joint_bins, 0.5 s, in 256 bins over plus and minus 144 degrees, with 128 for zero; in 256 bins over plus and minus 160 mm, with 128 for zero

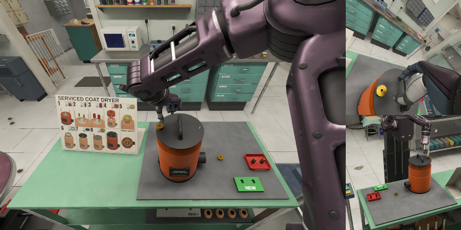R joints 135 5 -129 104 98 -72 122, 491 -14 337, 0 0 -100, 80 -60 0, 38, tips 13 14 105, 20 64 105, 5 65 105, -8 34 56, -18 33 49. Torso joints 744. Base. Camera 135 -7 653, 75 -6 -66, -8 -100 0

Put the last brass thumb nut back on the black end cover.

126 150 131 140 112 138 101 120 128 128 128 128 128 128 128 128 128 128 128 128 129 127 129 128 128 128 128
